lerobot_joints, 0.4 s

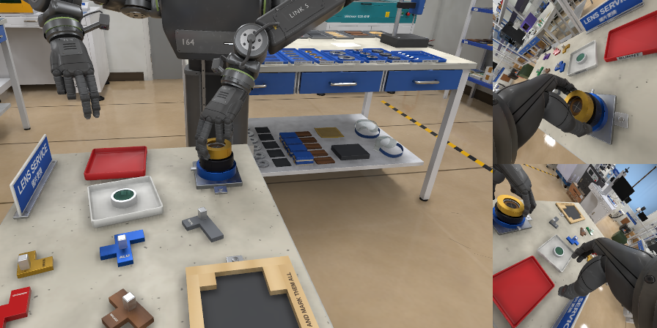R joints 114 54 -115 107 -95 46 -153, 552 -181 147, 0 0 -100, 87 50 0, 58, tips 13 4 105, 20 74 106, 5 75 105, -8 34 55, -18 33 50. L joints 112 29 -127 107 66 -36 61, 530 49 66, -1 2 -100, -84 55 2, 64, tips 12 -1 105, 20 -78 106, 5 -78 106, -8 -34 54, -18 -33 49. Torso joints 655. Base. Camera 1191 106 381, -88 0 -47, -1 100 3
{"right_j1.pos": 113.6, "right_j2.pos": 53.6, "right_j3.pos": -115.0, "right_j4.pos": 107.0, "right_j5.pos": -94.6, "right_j6.pos": 46.2, "right_j7.pos": -152.8, "right_grip.pos": 72, "right_thumb_x.pos": 12.7, "right_thumb_y.pos": 3.9, "right_thumb_z.pos": 104.7, "right_index_x.pos": 19.9, "right_index_y.pos": 74.1, "right_index_z.pos": 105.6, "right_middle_x.pos": 5.4, "right_middle_y.pos": 74.8, "right_middle_z.pos": 105.3, "right_ring_x.pos": -8.3, "right_ring_y.pos": 33.6, "right_ring_z.pos": 55.2, "right_little_x.pos": -18.2, "right_little_y.pos": 32.9, "right_little_z.pos": 50.5, "left_j1.pos": 112.0, "left_j2.pos": 28.9, "left_j3.pos": -127.0, "left_j4.pos": 107.5, "left_j5.pos": 66.0, "left_j6.pos": -36.0, "left_j7.pos": 60.7, "left_grip.pos": 80, "left_thumb_x.pos": 12.5, "left_thumb_y.pos": -0.9, "left_thumb_z.pos": 104.5, "left_index_x.pos": 19.7, "left_index_y.pos": -77.9, "left_index_z.pos": 105.7, "left_middle_x.pos": 5.1, "left_middle_y.pos": -77.6, "left_middle_z.pos": 105.6, "left_ring_x.pos": -8.0, "left_ring_y.pos": -33.9, "left_ring_z.pos": 53.9, "left_little_x.pos": -18.2, "left_little_y.pos": -32.6, "left_little_z.pos": 49.5, "t1.pos": 655.0, "forward.pos": 0.0, "left.pos": 0.0, "turn_left.pos": 0.0}

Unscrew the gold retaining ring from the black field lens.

{"right_j1.pos": 113.6, "right_j2.pos": 53.6, "right_j3.pos": -115.0, "right_j4.pos": 106.9, "right_j5.pos": -94.6, "right_j6.pos": 46.2, "right_j7.pos": -152.8, "right_grip.pos": 72, "right_thumb_x.pos": 12.9, "right_thumb_y.pos": 3.6, "right_thumb_z.pos": 104.7, "right_index_x.pos": 19.9, "right_index_y.pos": 74.3, "right_index_z.pos": 105.6, "right_middle_x.pos": 5.4, "right_middle_y.pos": 75.0, "right_middle_z.pos": 105.3, "right_ring_x.pos": -8.3, "right_ring_y.pos": 33.6, "right_ring_z.pos": 55.1, "right_little_x.pos": -18.1, "right_little_y.pos": 32.9, "right_little_z.pos": 50.6, "left_j1.pos": 97.6, "left_j2.pos": 34.2, "left_j3.pos": -109.7, "left_j4.pos": 91.4, "left_j5.pos": 115.8, "left_j6.pos": -41.7, "left_j7.pos": -33.3, "left_grip.pos": 79, "left_thumb_x.pos": 12.4, "left_thumb_y.pos": -1.4, "left_thumb_z.pos": 104.5, "left_index_x.pos": 19.7, "left_index_y.pos": -77.7, "left_index_z.pos": 105.7, "left_middle_x.pos": 5.1, "left_middle_y.pos": -77.3, "left_middle_z.pos": 105.6, "left_ring_x.pos": -8.1, "left_ring_y.pos": -34.3, "left_ring_z.pos": 55.2, "left_little_x.pos": -18.2, "left_little_y.pos": -32.3, "left_little_z.pos": 49.9, "t1.pos": 655.4, "forward.pos": -0.1, "left.pos": 0.0, "turn_left.pos": 0.0}
